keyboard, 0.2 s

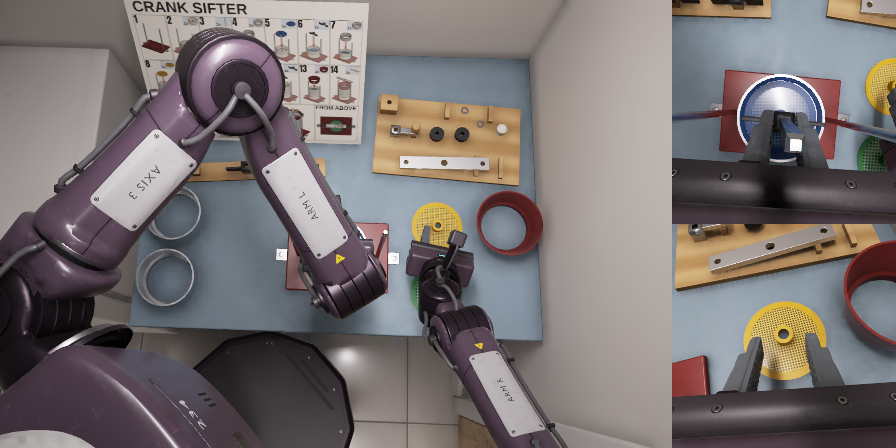R 192 1057 239, 15 71 69, 98 1 -21, 40. L 0 960 205, 1 91 41, 100 0 -3, 19. Base. Camera 1109, 0 97 24, 100 0 0

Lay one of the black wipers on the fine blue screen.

L> f32 x19
